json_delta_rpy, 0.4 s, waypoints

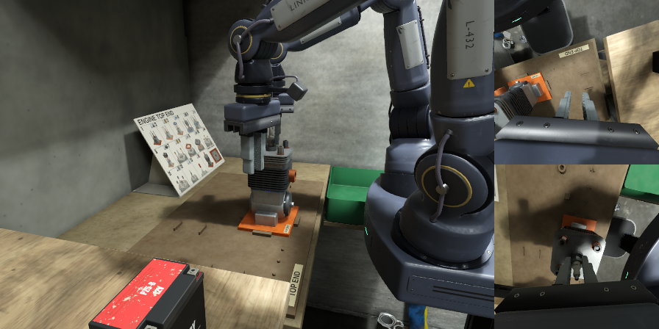R 428 -52 1044, 0 0 -100, -96 -28 0, 20. L 406 189 1051, 0 0 -100, 37 93 0, 21. Base. Camera 242 742 1242, 29 -91 -31, -95 -30 -1

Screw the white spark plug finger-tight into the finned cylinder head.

{"right": {"position": {"x": 0.0, "y": 0.4, "z": 0.4}, "rotation": {"roll": -0.1, "pitch": 0.0, "yaw": -47.8}, "grip": 0.09}, "left": {"position": {"x": 0.1, "y": 0.1, "z": 0.0}}, "base": {"forward": 0.1, "left": 0.0, "turn_left": 0.0}}
